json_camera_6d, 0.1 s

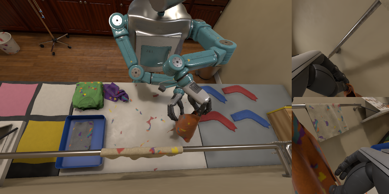R 182 116 721, 26 96 -8, -90 21 -39, 24, tips 15 27 124, 21 65 125, 5 65 125. L 223 65 530, 33 76 56, -61 -28 74, 0, tips 12 -41 124, 21 -46 124, 6 -49 126. Base. Camera 905, 9 -45 -89
{"right": {"position": [0.182, 0.116, 0.721], "rotation": [0.356, -0.173, -0.918, -0.896, 0.214, -0.388], "gripper": 0.024, "thumb": [0.015, 0.027, 0.124], "index": [0.021, 0.065, 0.125], "middle": [0.005, 0.065, 0.125]}, "left": {"position": [0.223, 0.065, 0.530], "rotation": [-0.718, 0.590, -0.369, -0.612, -0.283, 0.739], "gripper": 0.000, "thumb": [0.012, -0.041, 0.124], "index": [0.021, -0.046, 0.124], "middle": [0.006, -0.049, 0.126]}, "base": [0.000, 0.000, 0.000]}

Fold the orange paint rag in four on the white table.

{"right": {"position": [0.182, 0.116, 0.721], "rotation": [0.356, -0.173, -0.918, -0.896, 0.214, -0.388], "gripper": 0.017, "thumb": [0.015, 0.030, 0.124], "index": [0.021, 0.061, 0.125], "middle": [0.005, 0.061, 0.125]}, "left": {"position": [0.223, 0.065, 0.530], "rotation": [-0.718, 0.590, -0.369, -0.612, -0.283, 0.739], "gripper": 0.000, "thumb": [0.019, -0.074, 0.106], "index": [0.018, -0.025, 0.113], "middle": [0.005, -0.036, 0.119]}, "base": [0.000, 0.000, 0.000]}
